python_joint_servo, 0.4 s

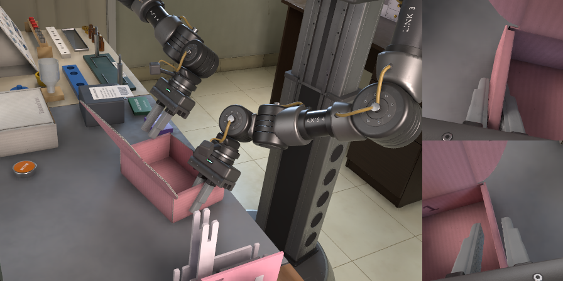R joints 40 24 -103 106 16 -86 88, 426 -103 101, 60 -7 -80, -7 -100 4, 24. L joints 32 22 -94 88 12 -68 81, 454 106 24, 58 2 -82, -1 -100 -3, 11. Torso joints 898. Base. Camera 962 666 668, -59 -61 -53, -76 65 10
right.servo_j([0.697, 0.412, -1.799, 1.844, 0.271, -1.500, 1.543])
right.gripper.move(0.024)
left.servo_j([0.558, 0.381, -1.643, 1.544, 0.217, -1.183, 1.416])
left.gripper.move(0.011)
torso.move(0.898)
base.move(0.000, 0.000, 0.000)

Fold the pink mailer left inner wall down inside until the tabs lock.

right.servo_j([0.604, 0.542, -1.686, 2.021, 0.280, -1.526, 1.484])
right.gripper.move(0.064)
left.servo_j([0.603, 0.397, -1.721, 1.626, 0.303, -1.256, 1.395])
left.gripper.move(0.024)
